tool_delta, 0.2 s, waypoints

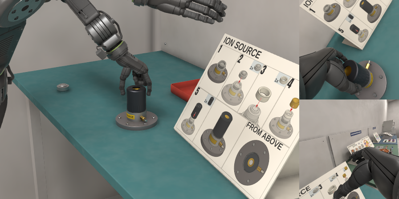R 107 188 968, 67 58 46, 68 -24 -70, 81, tips 13 -10 103, 18 89 104, 3 90 105, -11 90 102, -24 88 86. L -40 481 1283, -2 100 1, -100 -2 2, 41, tips 12 -3 104, 12 -76 105, 5 -37 61, -9 -34 53, -18 -33 49. Base. Camera 575, 0 37 93, 100 0 0

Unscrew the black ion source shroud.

R500500500500500500500 L498499499501501560499t500500500i500500500m500500501r500500502l501500501 B500500500
